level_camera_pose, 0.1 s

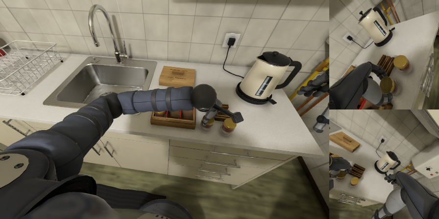R 344 239 210, 0 100 0, 35 0 94, 96, tips 15 -12 123, 21 106 124, 4 106 125, -13 107 122, -28 104 102. L 187 462 342, 0 100 1, -65 0 -76, 45, tips 15 -16 125, 24 -76 126, 6 -75 126, -10 -40 66, -21 -39 59. Camera 530, 0 76 65, 100 0 0
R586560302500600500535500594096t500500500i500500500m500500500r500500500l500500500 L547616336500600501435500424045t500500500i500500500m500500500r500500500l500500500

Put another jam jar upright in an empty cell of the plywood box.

L547615335500600501435500424029t500501500i500506500l499500500
